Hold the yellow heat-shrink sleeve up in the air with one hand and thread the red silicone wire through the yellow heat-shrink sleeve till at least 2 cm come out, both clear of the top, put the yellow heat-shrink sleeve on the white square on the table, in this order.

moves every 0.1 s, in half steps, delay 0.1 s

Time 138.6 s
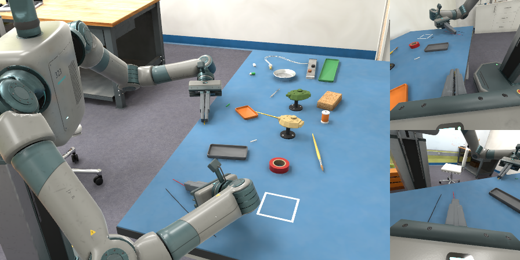C531 R484697494446543573580500560000e446676403 L498697590494546411400500507003e418678657

hold
hold
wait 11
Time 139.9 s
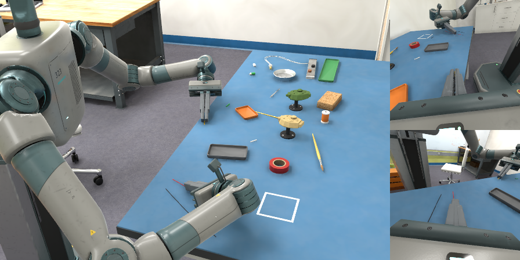C531 R484697494446543573580500560000e446676403 L498697590494546411400500507003e418678657

hold
hold
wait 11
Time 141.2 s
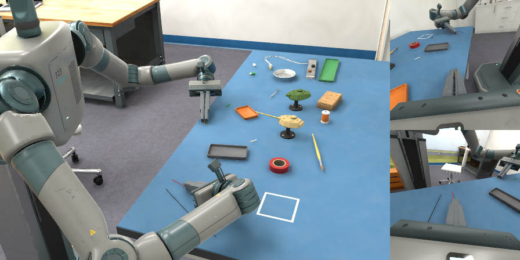C531 R484697494446543573580500560000e446676403 L498697590494546411400500507003e418678657

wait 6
R498500499500500500512
hold
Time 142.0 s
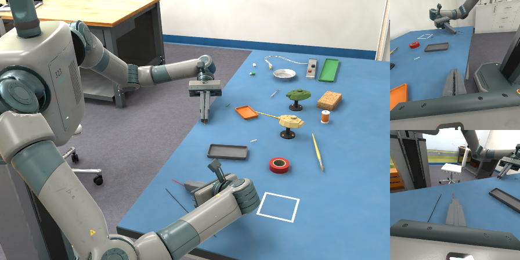C531 R484697494446543573580500560000e446676403 L498697590494546411400500507003e418678657

hold
hold
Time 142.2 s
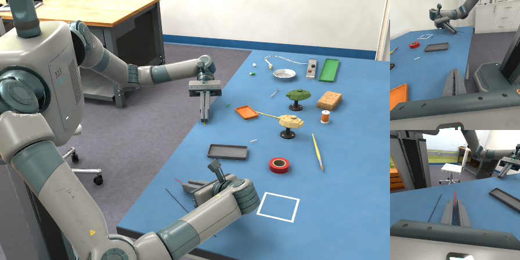C531 R483697494446543572580500560012e446676403 L498697590494546411400500507003e418678657

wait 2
R497498505501498498500
R496496509501496498500
R494496513500492500500
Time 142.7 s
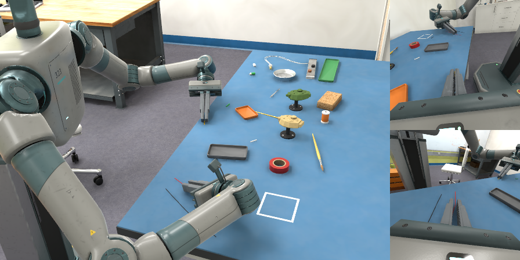C531 R483697494446543572580500560012e446676404 L498697590494546411400500507003e418678657

R492498512498492499500
R494502508
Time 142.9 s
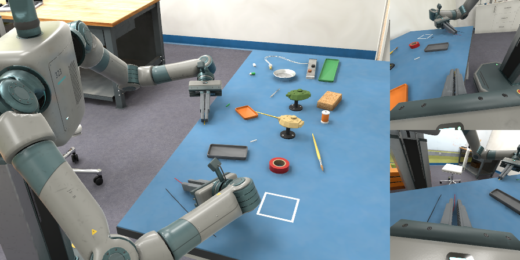C531 R483696495444543571578500562012e448676405 L498697590494546411400500507003e418678657

R496504503
hold
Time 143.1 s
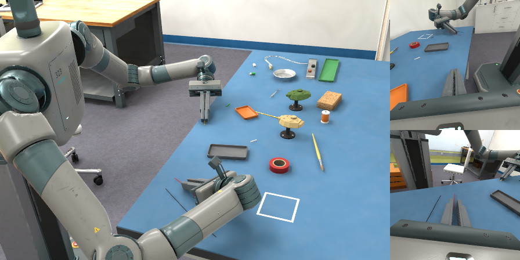C531 R483697496443543570578500563012e448676406 L498697590494546411400500507003e418678657

hold
hold
R498502499500500500500
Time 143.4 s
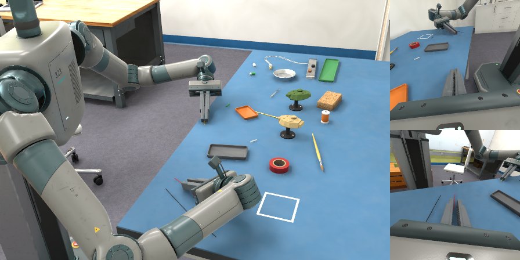C531 R483697496443543570577500563012e448676406 L498697590494546411400500507003e418678657

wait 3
R498500499
hold
hold
R498500499500500500497
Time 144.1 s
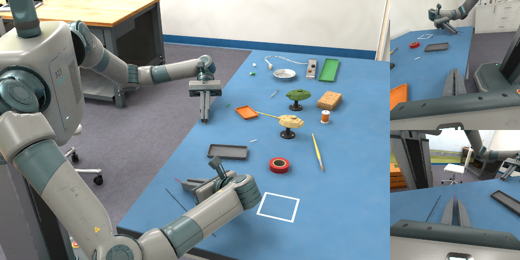C531 R483697496443543570577500563012e448676406 L498697590494546411400500507003e418678657

hold
hold
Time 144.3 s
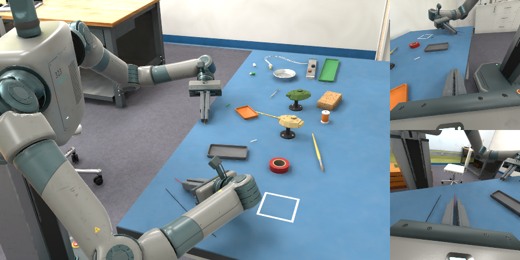C531 R483697496443543570577500563008e448676406 L498697590494546411400500507003e418678657

R496500498500500500497
hold
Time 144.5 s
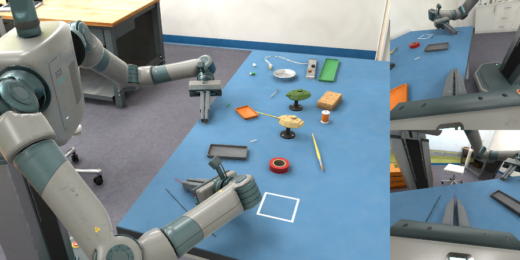C531 R483697496443543570577500563001e448676406 L498697590494546411400500507003e418678657

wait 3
R496488498 L498480499
R498472499 L499462497
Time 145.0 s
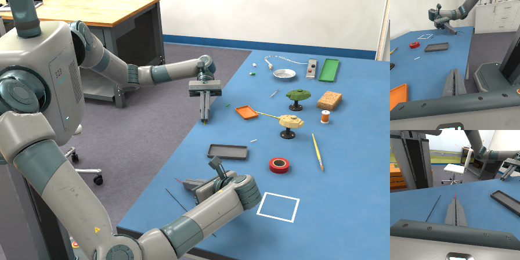C531 R483697496443543570577500563001e448676406 L498697590494546411400500507003e418677657

R499454497 L502436492
R501442494 L503420486
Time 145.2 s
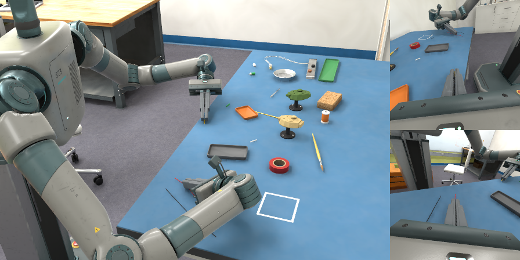C531 R483694496443543570577500563001e449675405 L498694590494546411400500507003e418676658

R503430488502502501500 L507402472499502497500
R506420483501506503500 L511392459
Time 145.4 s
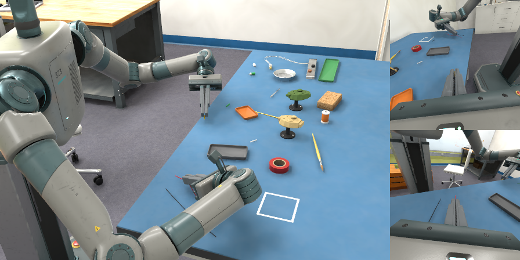C531 R483691496443543570577500563001e449674405 L498689589494546411400500507003e419675659

R511412478500510504500 L518388440498502495500
R514412471499514506500 L523392425497502492500e570490476
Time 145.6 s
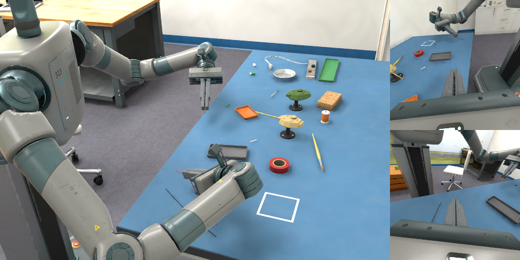C531 R483683494444543571579500562001e450670402 L500678586494546411400501507003e425671660

R518414464499516506500 L527402409496502489500
R523418458498518508500 L532412398495502488500
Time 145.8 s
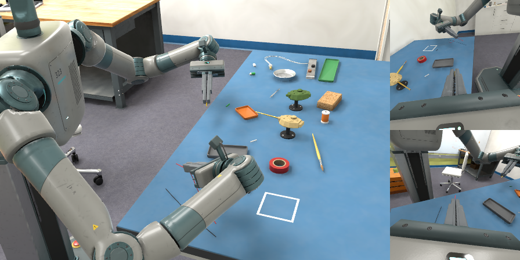C531 R484677492445542572580502560001e450669401 L501671581494546411400503508003e428671659

R526422452498520508500 L532424389495504487500
R528426447497522510500 L535432383494504486500
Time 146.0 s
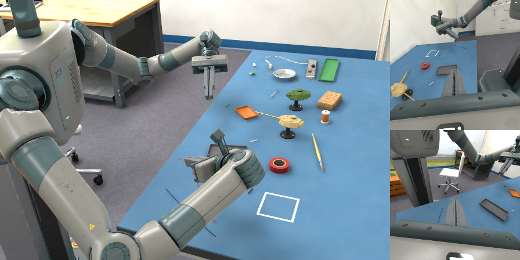C531 R487669488449541576584504554001e450664396 L505662571495545411401507509003e438671653

R533434442497524510500 L535442379494504484500
R533440441499524511500 L536450375494502484500e584512419
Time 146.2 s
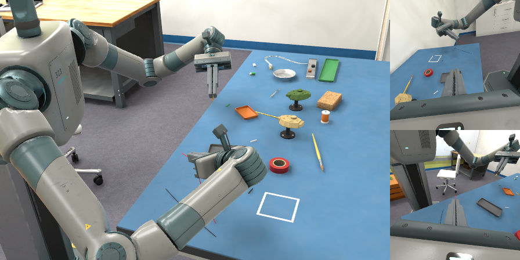C531 R489663484453541578587507548001e449661392 L508657561496544410401511510003e445671648

R537444438499526511500 L536456373494502484500
R540450437499526511500 L536462371493504483500
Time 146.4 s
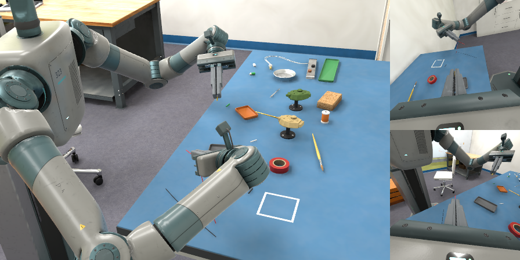C531 R492659480457540581590509544001e449659390 L510654553496543410402514511003e449671644

R542454436499526511500 L535466370493504483500
R543460434499526511500 L535472370494504481500
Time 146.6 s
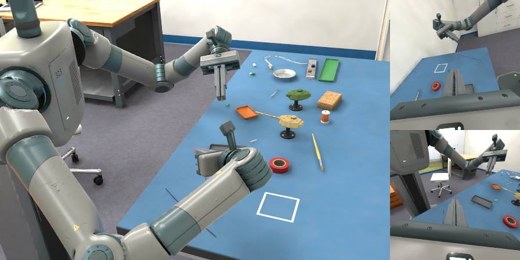C531 R496654473463539584593513535001e446655386 L514650539497541409403520512003e459673633

R545464435499526511500 L535476370494502481500
R546468433499526511500 L535480370494504481500
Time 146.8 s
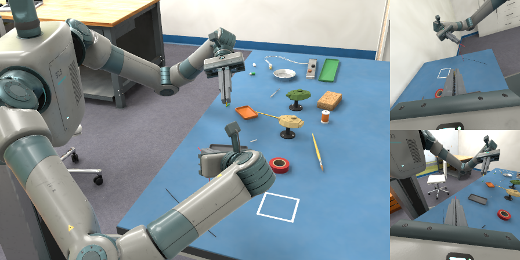C531 R500651468468538587595516528001e445653383 L517647528498540408404525513003e464673625

R547472432499526511500 L535482370494504481500
R549474432501528512500 L535486370494504481500e548500392
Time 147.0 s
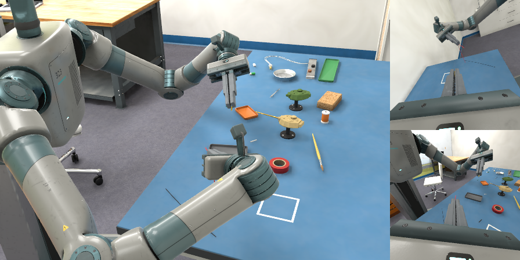C531 R504648462473537589596520520001e444650381 L520646517499538408406530514003e469672617

R551478432502528510500 L535488368495502482500
R551480432502528510500 L534490367495502482500
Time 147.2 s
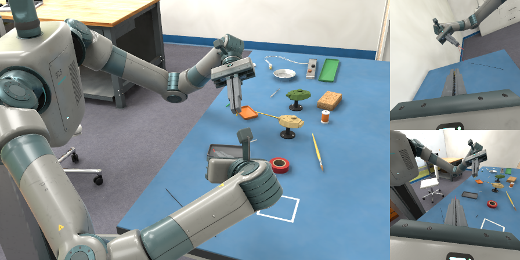C531 R508646456479536591597523513001e443649379 L523645506499537407408536515003e473672608

R554482431502526510500 L533492369494502484500
R556484432502526510500 L533494369494502484500
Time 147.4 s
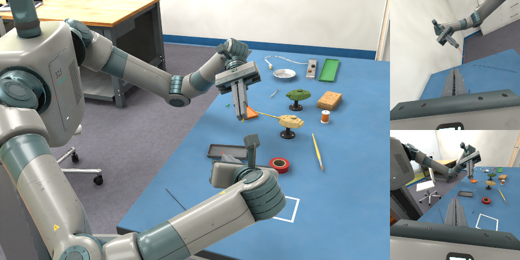C531 R513645450486535593597526505001e442647378 L526644494500536407410540515003e476671599

R557488430502524510500 L534496372494502484500
R558490431502524510500 L534498372494502484500
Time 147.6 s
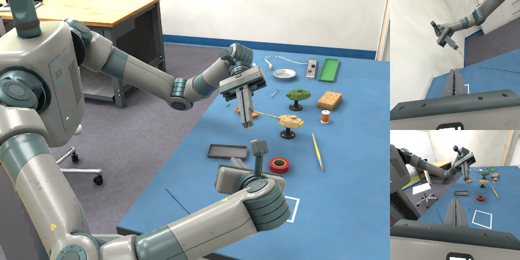C531 R517644445490534594596528500001e442646377 L528644486500535406411543516003e477671595

R558492432500522509500 L533498374495502487500
R556494436501520507500 L530502379496502489500
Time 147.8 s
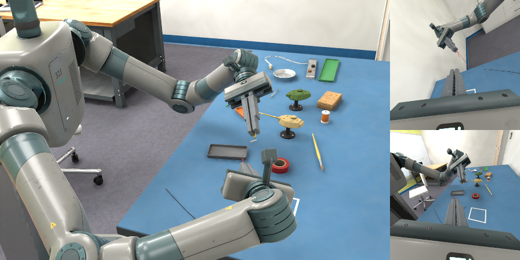C531 R523643437497533594595531492001e443643377 L532643472501533406414548516003e480668582

R550496442502516505500 L529500392496500489500
R545496449502514505500 L524502405497500492500
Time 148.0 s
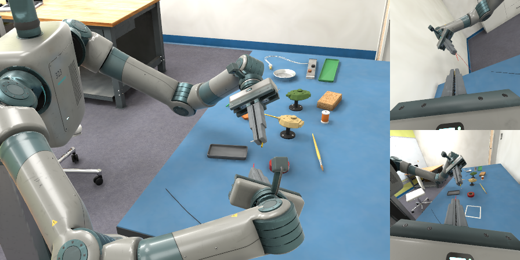C531 R528643432501532595593534487001e445642378 L534643461501532405416551517003e482666574

R538498459500512504500 L521502421497500492500
R532498467498510504500 L516502435
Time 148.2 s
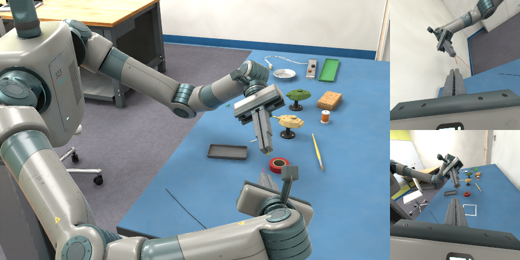C531 R531643428503531595593535485001e446641378 L536643455501531405417553516003e482665570

R523498476499506502500 L513502451
R515498483500504500500 L509498464499498497500
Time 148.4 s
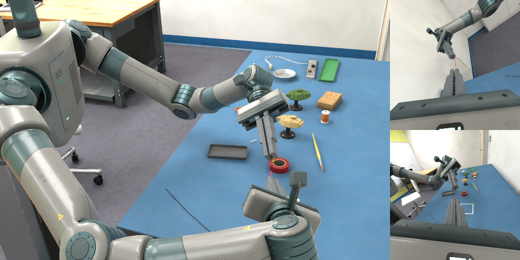C531 R535643424507532595591536482001e449639380 L538644447501531405418554516003e483662563

R509498491 L503498479
hold
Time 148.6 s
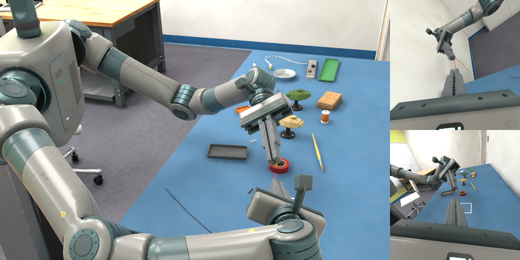C531 R536643423507531595591536481001e450638380 L539644444502530405418555516003e483662561

L498498499
hold
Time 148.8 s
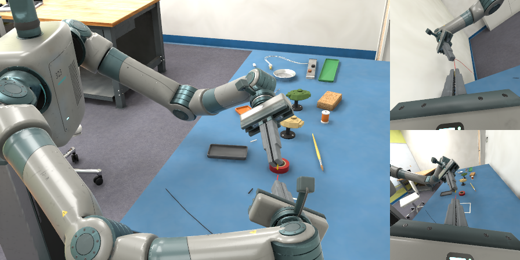C531 R536643422508531595591536481001e450638380 L539644444502530405418555516003e483661561

hold
hold
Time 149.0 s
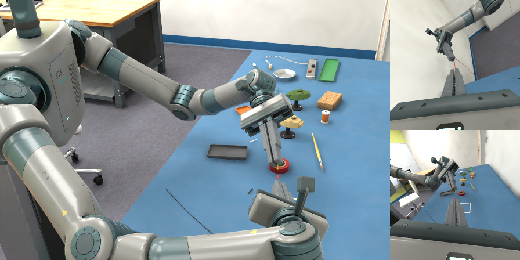C531 R536643422508531595591536481001e450638380 L539644444502530405418555516003e483662561

hold
R496496505 L499498506
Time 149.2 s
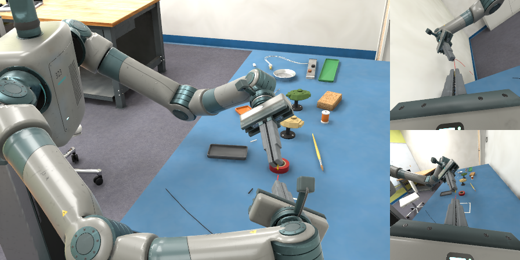C531 R536643422508531595591536481001e450638380 L539644443502530405418555516003e483662561

hold
hold
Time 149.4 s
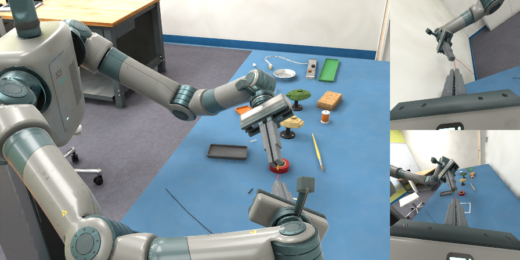C531 R536643422508531595591536481001e450638380 L539644444502530405418555516003e483662561

R498496504
hold
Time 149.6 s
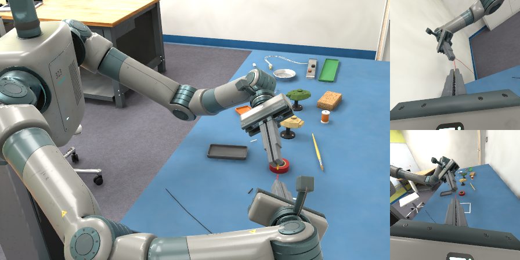C531 R536643422508531595591536480001e450638380 L539644444502530405418555516003e483662561

hold
hold
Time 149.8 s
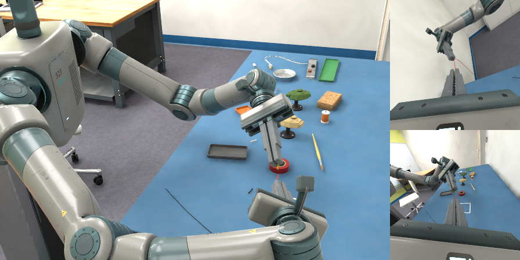C531 R536643422508531595591536480001e450638380 L539644444502530405418555516003e483662561

R496494507
R495490511
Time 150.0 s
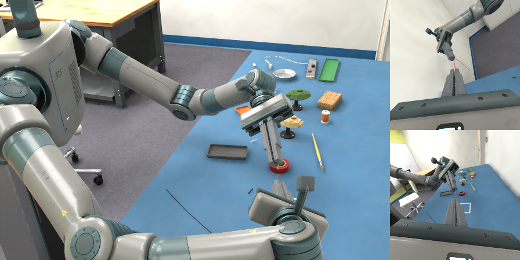C531 R536643422508531595591536480001e450638380 L539644444502530405418555516003e483662561

R495490515
R497492516
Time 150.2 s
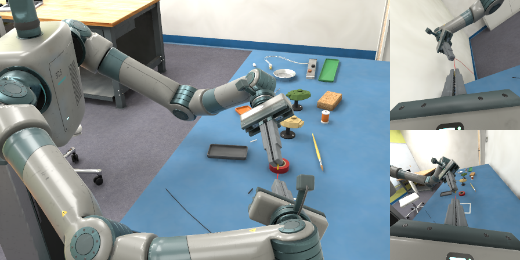C531 R536642423508531595591536480001e450638380 L539644444502530405418555516003e483662561

R497494514
hold
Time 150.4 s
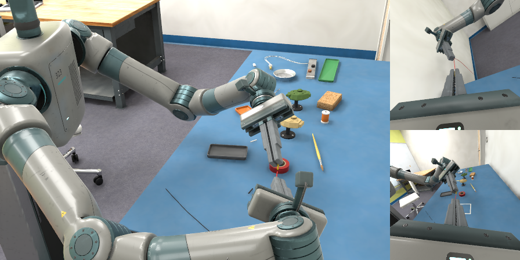C531 R536642424508532595591536480001e450638380 L539644444502530405418555516003e483662561

hold
hold
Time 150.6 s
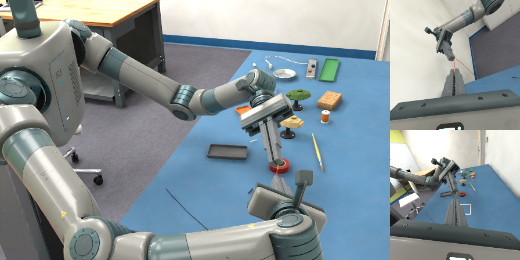C531 R536641425508532595591536480001e450638380 L539644444502530405418555516003e483662561

hold
hold
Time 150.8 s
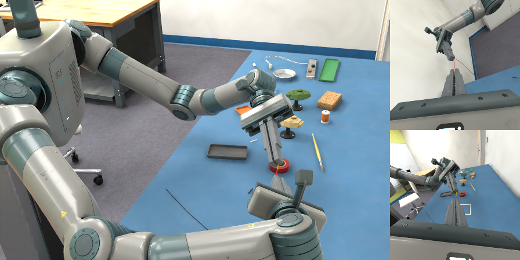C531 R536641425508531595591536480001e450638380 L539644444502530405418555516003e483662561

hold
R498498504
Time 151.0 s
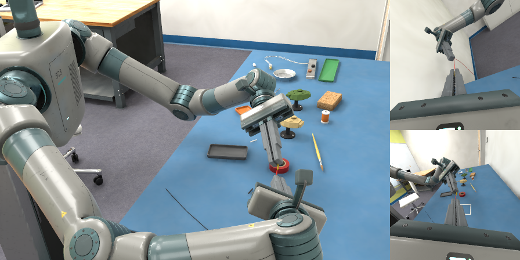C531 R536641425508531595591536480001e450638380 L539644444502530405418555516003e483662561

R500498504
R500498509
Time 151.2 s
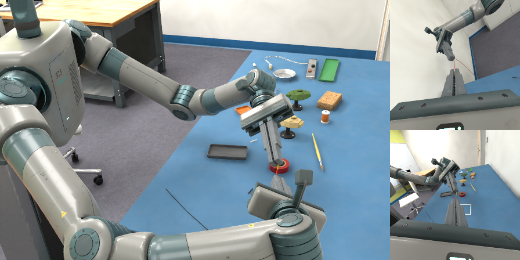C531 R536641425508531595591536480001e450638380 L539644444502530405418555516003e483662561

R500498513
R500500518
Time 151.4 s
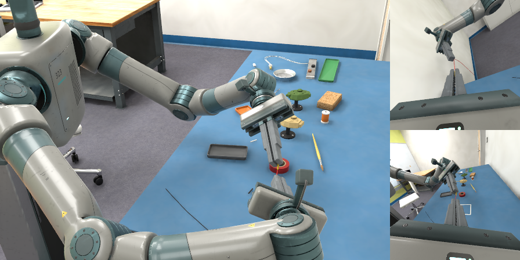C531 R537641426508531595591536481001e450639380 L539644444502530405418555516003e483662561

R502500519
R502498514
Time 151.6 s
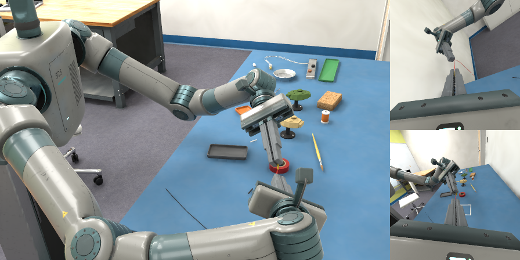C531 R537642427508531595591536481001e450639380 L539644444502530405418555516003e483662561

R500498509
hold
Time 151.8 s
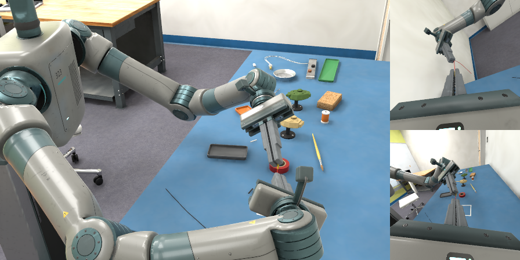C531 R537642428508531595591536481001e450639381 L539644444502530405418555516003e483662561

hold
hold
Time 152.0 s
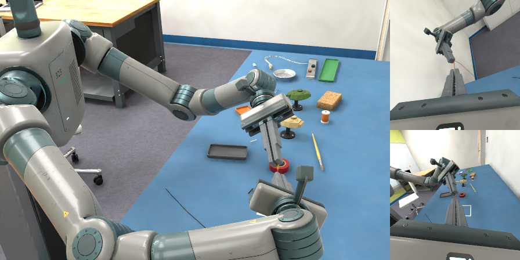C531 R537642428508531595591536480001e450639381 L539644444502530405418555516003e483662561

hold
hold
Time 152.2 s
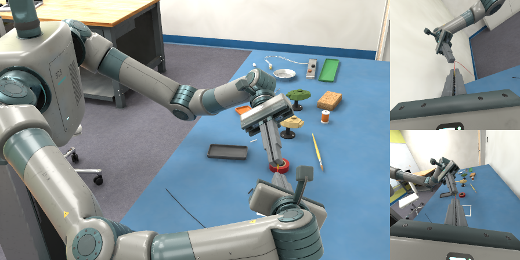C531 R537642428508531595591536480001e450639381 L539644444502530405418555516003e483662561

R498498508
R498498513500502500500
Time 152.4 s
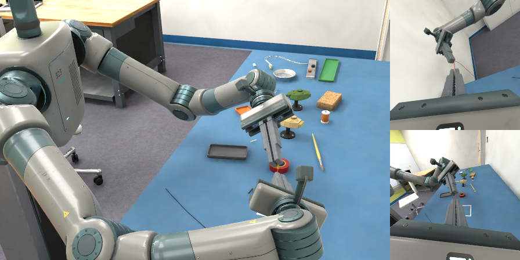C531 R537642428508531595591536480001e450639381 L539644444502530405418555516003e483662561

R499498520
R500498522500504500500
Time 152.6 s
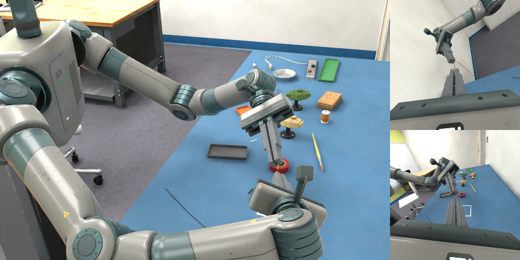C531 R537642429508531595591536480001e450640381 L539644444502530405418555516003e483662561

R503500526
R502502528
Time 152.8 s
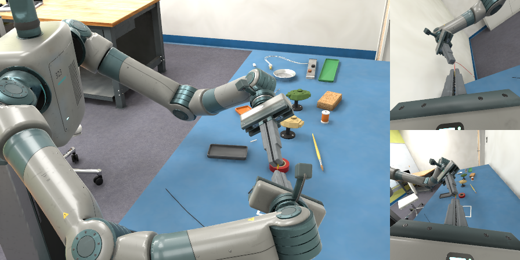C531 R538642431509531595591536479001e449641381 L539644444502530405418555516003e483662561

R504500529500504500500
R501500530
